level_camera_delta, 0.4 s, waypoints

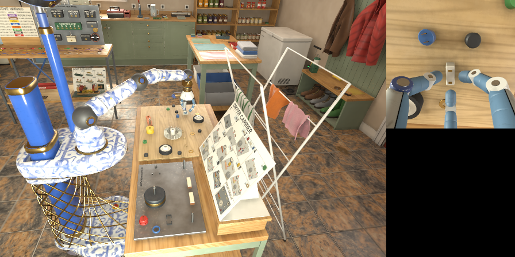R -15 797 1410, 0 100 0, 28 0 96, 30, tips 0 -23 146, 20 11 146, -19 11 146. Base. Camera 837, 2 56 83, 100 -4 0

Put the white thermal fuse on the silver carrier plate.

R500509500500500500487t500504499i496498499m504498499 B500500500
